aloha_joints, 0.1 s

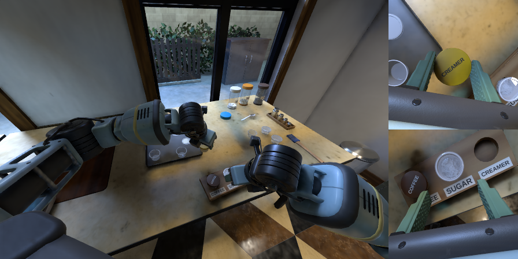R joints 92 26 -65 119 -131 96 53, 495 -49 90, 39 19 -90, 43 -90 0, 68. L joints 108 31 -77 101 -122 81 52, 603 97 104, 45 -13 -89, -28 -96 -1, 50. Torso joints 335. Base. Head 17 39. Camera 219 25 497, 74 23 -63, 29 -96 0
[1.893, 0.536, -1.352, 1.765, -2.136, 1.407, 0.912, 0.45, 1.614, 0.453, -1.139, 2.078, -2.287, 1.681, 0.928, 0.62, 0.335, 0.000, 0.000, 0.000, 0.298, 0.682]

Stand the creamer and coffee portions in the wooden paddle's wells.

[1.885, 0.439, -1.368, 1.754, -2.145, 1.407, 0.905, 0.41, 1.600, 0.586, -1.082, 2.161, -2.266, 1.700, 0.980, 0.62, 0.335, 0.000, 0.000, 0.000, 0.296, 0.682]
